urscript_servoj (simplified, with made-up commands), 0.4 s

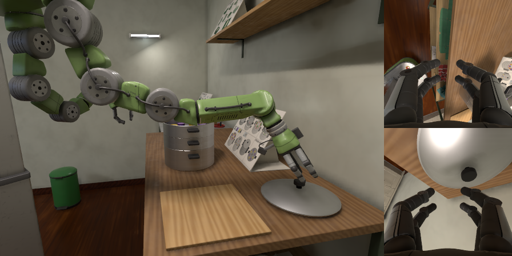R joints 43 20 39 36 143 75 97, 517 -695 957, 21 -53 -82, 93 37 0, 50, tips 18 -33 146, 18 33 147, -18 33 147, -18 -33 147. L joints 21 -12 51 85 147 140 -100, 511 267 1025, 33 -23 -92, 75 -53 40, 30, tips 18 23 147, 18 -23 146, -18 -23 147, -18 23 146. Torso joints 803. Base. Camera -197 -840 1242, 74 63 -21, 65 -76 -2
right: servoj([0.7551, 0.3495, 0.6812, 0.6248, 2.5007, 1.3039, 1.6940])
right: rq_move(154)
right: set_thumb([0.018, -0.033, 0.146])
right: set_index([0.018, 0.033, 0.147])
right: set_middle([-0.018, 0.033, 0.147])
right: set_ring([-0.018, -0.033, 0.147])
left: servoj([0.3589, -0.2095, 0.8861, 1.4811, 2.5630, 2.4388, -1.7494])
left: rq_move(194)
left: set_thumb([0.018, 0.023, 0.147])
left: set_index([0.018, -0.023, 0.146])
left: set_middle([-0.018, -0.023, 0.147])
left: set_ring([-0.018, 0.023, 0.146])
set_torso([0.803])
set_base([0.000, 0.000, 0.0000])

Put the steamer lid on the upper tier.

right: servoj([0.7535, 0.3410, 0.6885, 0.6311, 2.4991, 1.3077, 1.6927])
right: rq_move(153)
right: set_thumb([0.018, -0.033, 0.147])
right: set_index([0.018, 0.033, 0.146])
left: servoj([0.3629, -0.2080, 0.8855, 1.4785, 2.5643, 2.4389, -1.7530])
left: set_thumb([0.018, 0.024, 0.147])
left: set_ring([-0.018, 0.024, 0.146])
set_base([-0.013, -0.040, 0.1073])
